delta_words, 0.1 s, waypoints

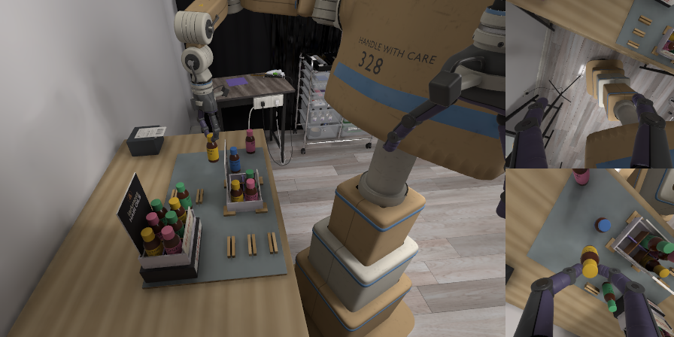R -155 417 690, -1 100 0, 64 0 -77, 18, tips 0 -17 146, 0 17 146. L 233 215 249, 0 100 0, -47 0 88, 126, tips 0 75 146, 0 -74 147. Base. Camera 591, -3 63 78, 100 4 0

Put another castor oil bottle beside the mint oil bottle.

R right 63 up 18 near 25 tipright 1 close 14t500513495i500481492 L right 0 tipaway 0 B500501500
